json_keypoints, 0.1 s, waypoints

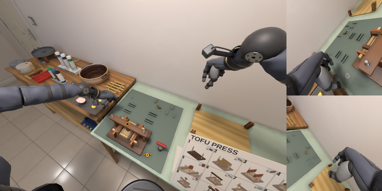R 514 -220 1223, 0 0 -100, 100 0 0, 17, tips 15 24 124, 15 69 125, 6 43 74, -10 40 66, -22 39 60. L 562 266 950, 1 -1 -100, -71 71 -1, 20, tips 17 -22 106, 17 -71 107, 6 -43 74, -10 -40 66, -22 -39 59. Base. Camera 130 8 1519, 69 7 -72, 10 -99 0
{"right": {"points": [514.0, -219.9, 1342.5, 495.7, -219.9, 1222.5, 532.3, -219.9, 1222.5], "thumb": [15.0, 24.5, 124.2], "index": [15.0, 68.6, 125.5], "middle": [6.5, 43.4, 74.3], "ring": [-9.7, 40.1, 65.9], "little": [-21.6, 39.2, 60.0]}, "left": {"points": [561.1, 267.1, 1069.9, 547.8, 280.1, 949.7, 576.0, 251.8, 950.1], "thumb": [16.7, -22.3, 106.3], "index": [16.8, -71.0, 107.2], "middle": [6.1, -43.4, 74.4], "ring": [-9.8, -40.1, 65.8], "little": [-21.5, -39.4, 59.4]}, "base": [0.0, 0.0, 0.000]}

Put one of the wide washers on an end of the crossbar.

{"right": {"points": [513.8, -220.0, 1342.7, 495.7, -220.0, 1222.7, 531.9, -220.0, 1222.7], "thumb": [15.3, 24.6, 123.9], "index": [15.5, 69.3, 125.2], "middle": [6.6, 43.4, 74.8], "ring": [-10.4, 40.2, 65.7], "little": [-21.4, 39.2, 60.1]}, "left": {"points": [560.0, 266.2, 1007.2, 546.7, 279.8, 887.0, 575.4, 251.7, 887.4], "thumb": [16.7, -22.8, 105.5], "index": [16.2, -71.7, 107.3], "middle": [6.1, -43.5, 74.8], "ring": [-9.8, -40.2, 65.9], "little": [-21.3, -39.4, 59.7]}, "base": [0.9, 0.0, 0.000]}
